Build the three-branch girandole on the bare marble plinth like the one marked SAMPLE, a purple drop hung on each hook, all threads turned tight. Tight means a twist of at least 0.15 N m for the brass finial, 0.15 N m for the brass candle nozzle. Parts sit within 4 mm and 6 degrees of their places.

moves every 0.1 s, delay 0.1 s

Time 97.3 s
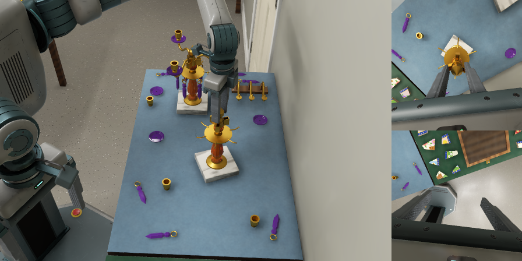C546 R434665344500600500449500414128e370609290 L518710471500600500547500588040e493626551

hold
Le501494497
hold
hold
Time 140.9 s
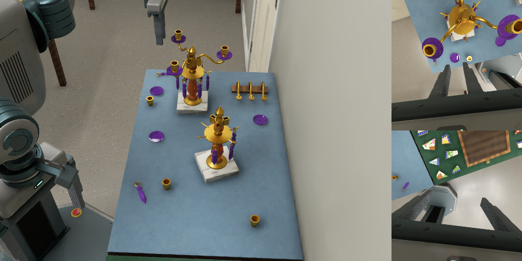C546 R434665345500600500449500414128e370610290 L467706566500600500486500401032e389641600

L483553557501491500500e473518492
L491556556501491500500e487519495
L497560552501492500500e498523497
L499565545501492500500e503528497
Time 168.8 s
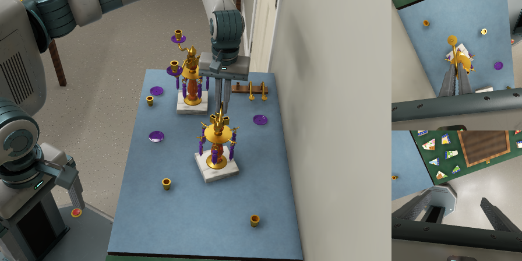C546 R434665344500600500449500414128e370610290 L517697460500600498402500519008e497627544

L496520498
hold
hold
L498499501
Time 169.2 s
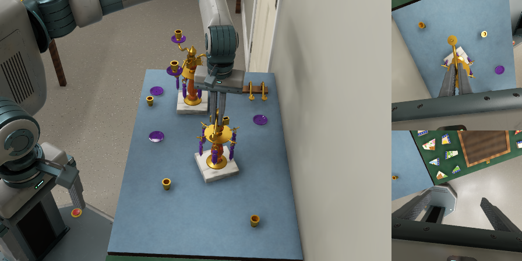C546 R434665345500600500449500414128e370610290 L515705458500600497402500520008e498630543

hold
L499500501
L500502502
L500504503
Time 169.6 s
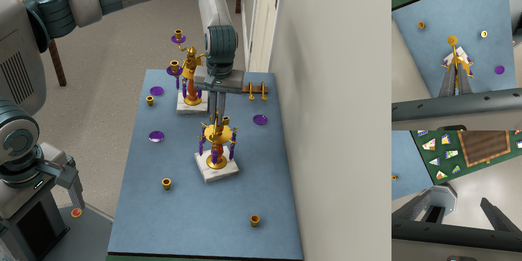C546 R434665344500600500449500414128e370610290 L515705458500600497402500519008e498630544

L500505503
L499506502
L499509501
L499512500
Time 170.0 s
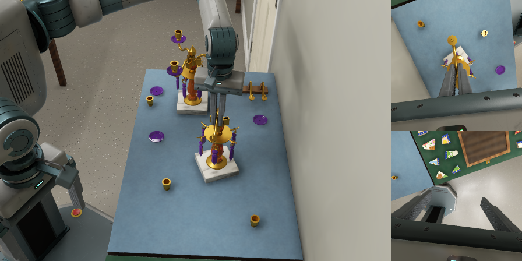C546 R434665344500600500449500414128e370610290 L515707459499600497402500519008e498631544

L499515500
L499516500
L499512501
hold
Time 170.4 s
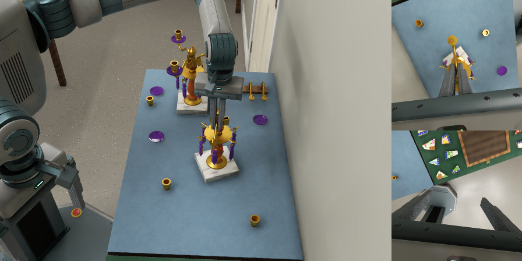C546 R434665344500600500449500414128e370610290 L515712459499600497402500519008e498633544

hold
hold
L498499500500500500540
L498499500500500500540
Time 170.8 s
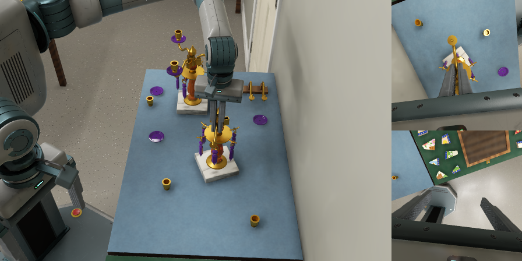C546 R434665344500600500449500414128e370610290 L516714459500600497402500520008e498634544

L499499500500500500540
L499499500500500500529
hold
hold
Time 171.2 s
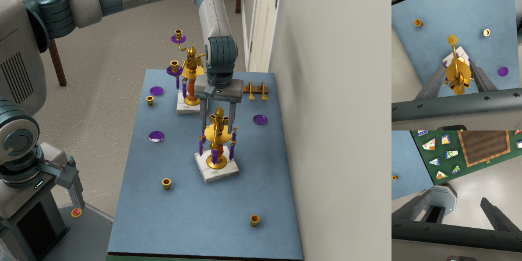C546 R434665345500600500449500414128e370610290 L515714459500600497402500519072e498634544

L499497500
L499489500
L499479501
L503468506500499500500
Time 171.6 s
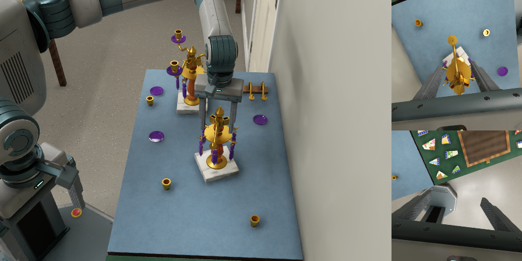C546 R434665344500600500449500414128e370610290 L515712459499600497402500519072e498634544

L509462512501498500500e495483508
L519462526501494500500
L529466539501490500500
L537479551500486500500
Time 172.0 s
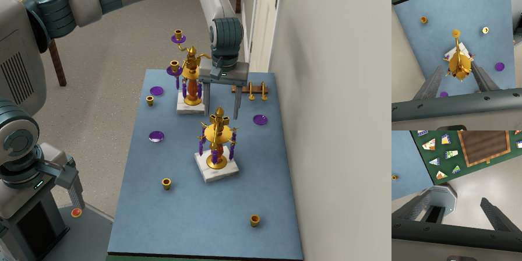C546 R434665344500600500449500414128e370610290 L520701464500600497401500516072e496629547

L541493558500483500500
L542511560501482500500
L541525559501481500500e486511520
L538537555502480499500e490512514
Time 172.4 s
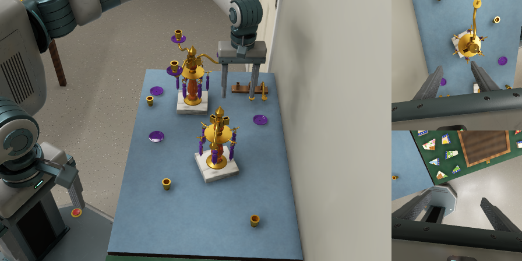C546 R434665345500600500449500414128e370610290 L533699483499600497400499497072e490630556

L534546552502479499500e492513511
L532552548501479499500e496514505
L530556546501479499500e500514502
L529558544501480499500
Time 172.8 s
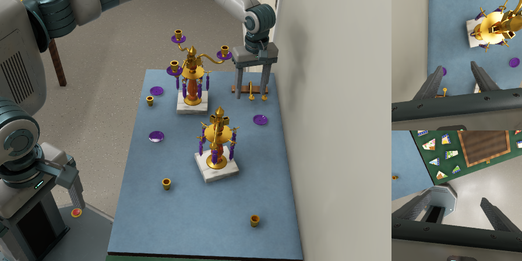C546 R434665345500600500449500414128e370610290 L545715499499600498403499474072e486634561

L527559543501480499500
L526560542501481499500
L526560541501481499500
L524560539501483499500
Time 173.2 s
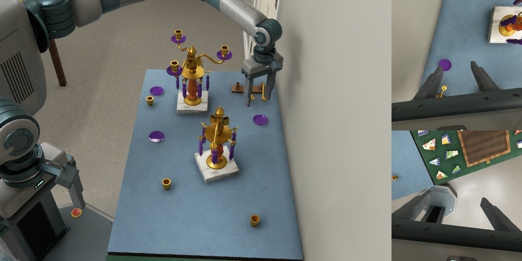C546 R434665345500600500449500414128e370610290 L555734514499600499412499453072e487639560

L521559535501485499500
L515554525501489499500e512523479
L509545515500493499500e513519479
L504529506e509515485
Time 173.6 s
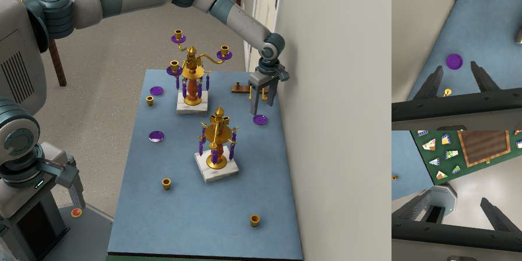C546 R434665345500600500449500414128e370610290 L562754525499600500421499439072e490647555

L501514501e505508491
Le502504496
hold
hold
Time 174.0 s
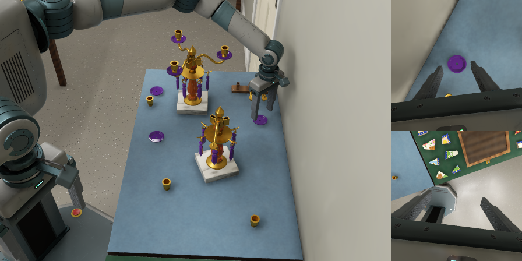C546 R434665345500600500449500414128e370610290 L563759526500600499422500438072e492650552

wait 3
L499498499
hold
hold
L498511499
L498522500
L498528500
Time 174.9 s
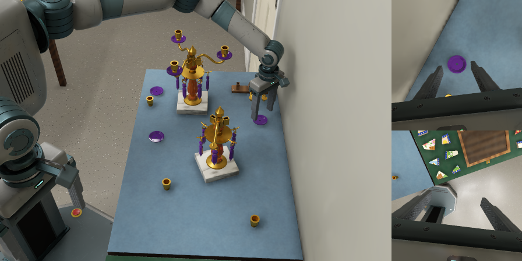C546 R434665345500600500449500414128e370610290 L563760526500600499422500438072e492651551

L498524500
L498515500
hold
hold
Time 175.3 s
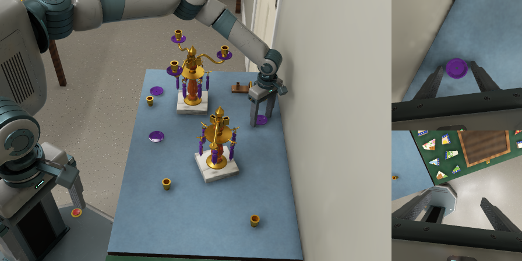C546 R434665345500600500449500414128e370610290 L562769526500600499422500438072e493655548

hold
hold
hold
L499499500501500500476
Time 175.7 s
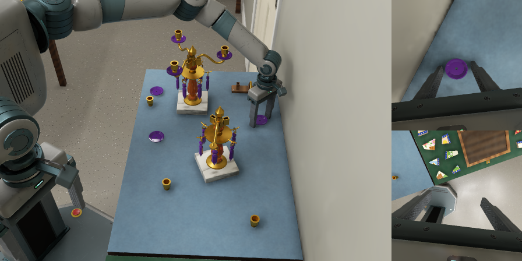C546 R434665345500600500449500414128e370610290 L562769526500600499422500438072e493656548

hold
hold
hold
L499492499500500500492
L499482497
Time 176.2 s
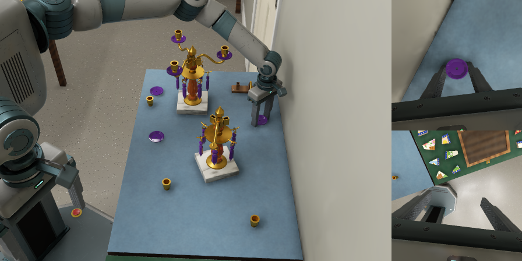C546 R434665345500600500449500414128e370610290 L562769526500600500422500438055e494656548

L496467490
L492454478
L488444463e498472509
L485439452501500500500e501472504
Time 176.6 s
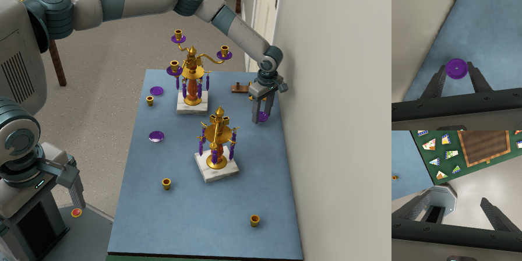C546 R434665345499600500449500414128e370610290 L562761523500600500422500438054e492651551

L483438445e503472499
L481439442502500500500
L480440440
L479442439
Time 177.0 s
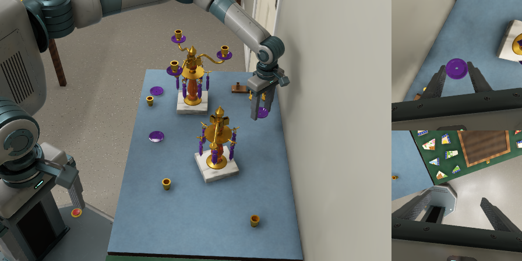C546 R434665344500600500449500414128e370609290 L557742506501600501422502438054e492642553

L478443438501500500500
L477443438502500500500e515479474
L472445438e516478472
L467447439e515476471
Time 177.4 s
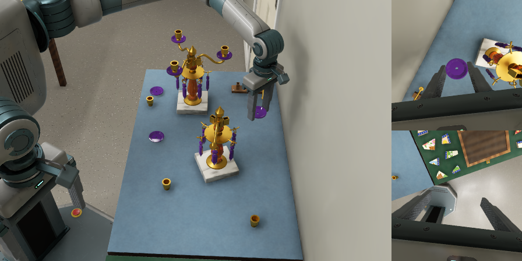C546 R434665345499600500449500414128e370610290 L550723486501600503422503438054e496636548

L460451441501500501500
L453456443501500501500
L446461445501500500500
L441468445501500500500
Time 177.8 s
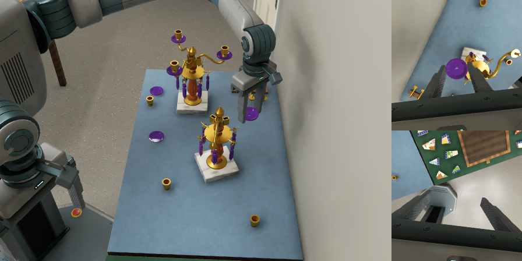C546 R434665345500600500449500414128e370610290 L538707467502600505422504438054e500628539

L441480447e514486461
L445494449e515492457
L455508458e513499461
L469519471e510507470
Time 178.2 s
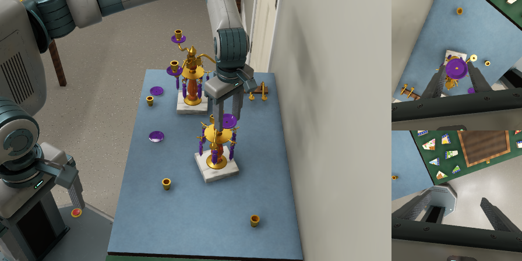C546 R434665344500600500449500414128e370610290 L520699449502600506422506438054e504623528

L483521484
hold
hold
L499501500500500500500
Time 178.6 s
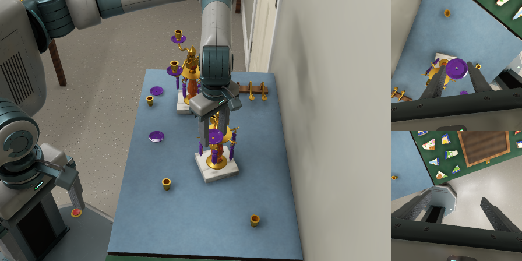C546 R434665344500600500449500414128e370610290 L512705441501600506422505438054e506625521

hold
hold
hold
L499499501
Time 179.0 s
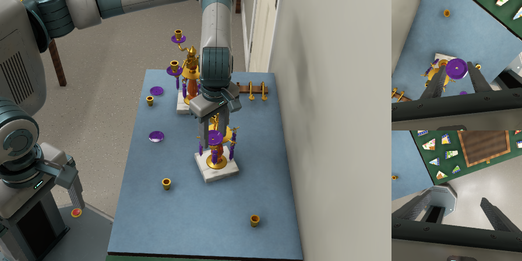C546 R434665344500600500449500414128e370610290 L512705441501600506422505438054e506626521

L499499502
L499499503
hold
hold
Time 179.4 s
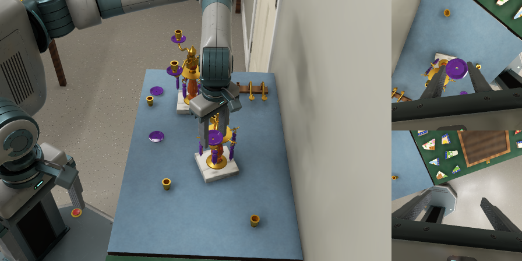C546 R434665344500600500449500414128e370610290 L512705441501600506422505438054e506626521

hold
hold
L500504501
L500508501
L500512502
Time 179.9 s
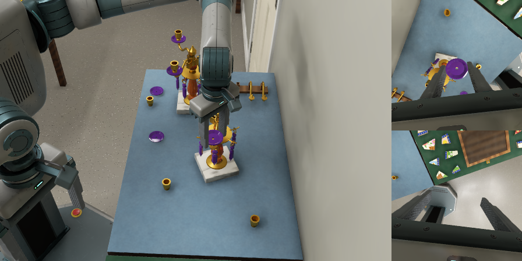C546 R434665344500600500449500414128e370610290 L512706442501600506422505438054e506626522

L500513501500499500500
L500514501
L500514501
L499510501
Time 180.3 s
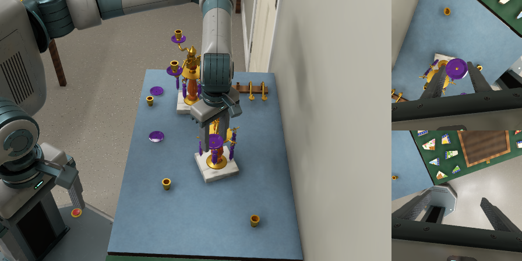C546 R434665344500600500449500414128e370610290 L513711442501600506423505437054e506628522

hold
hold
hold
L499499501500500500514
hold
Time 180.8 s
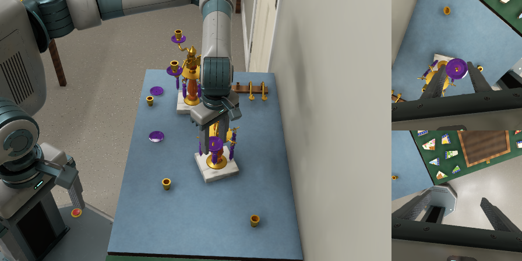C546 R434665344500600500449500414128e370610290 L512713442501600506423505437054e506630521

hold
hold
L499498500
L499489500
L497480501
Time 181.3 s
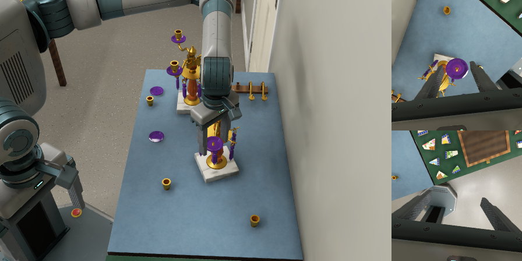C546 R434665344500600500449500414128e370610290 L512713442501600506423505437068e506630522

L490477504
L479483508e497490507
L463498514e496496512
L450515518500499500500
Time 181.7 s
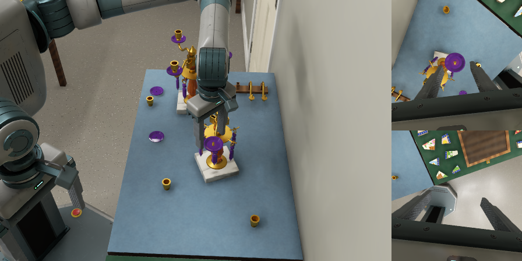C546 R434665344500600500449500414128e370610290 L509707444501600506423505437068e506627523

L443535518499494501500
L444552514498487501500
L450565507497481501500
L457572501497477501500
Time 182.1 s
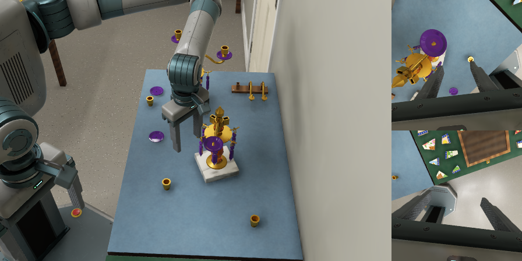C546 R434665345500600500449500414128e370610290 L492718449501600505428504431068e505631527

L462575496496476500500e502550485
L465574494496477500500e501549484
L473566495497482500500
L482555497497488500500
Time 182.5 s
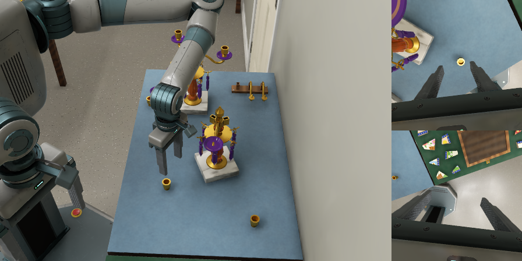C546 R434665344500600500449500414128e370610290 L479743448500600502449501414068e506647524

L491535499
hold
hold
hold
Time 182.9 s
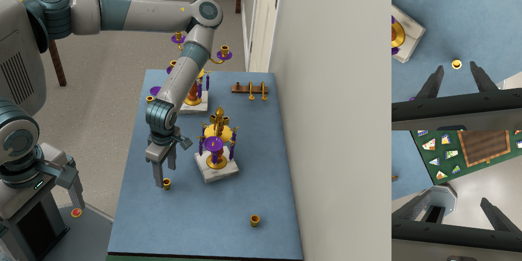C546 R434665344500600500449500414128e370610290 L476755448500600500455500410068e505657521

hold
hold
hold
L500499499
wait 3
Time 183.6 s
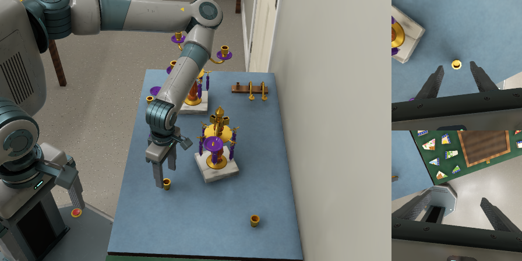C546 R434665344500600500449500414128e370610290 L476755447500600500455500410068e505657521

hold
L499513501500500500474
L499526501
L499533501
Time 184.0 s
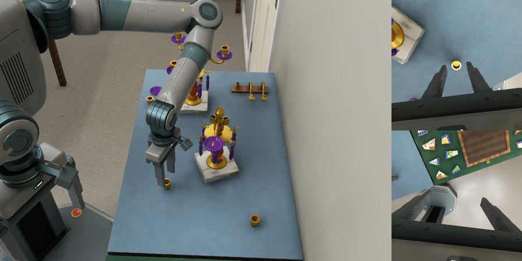C546 R434665344500600500449500414128e370610290 L476757447500600500455500410042e505657521

L499529501
L499518501
L500508501500500499500
hold
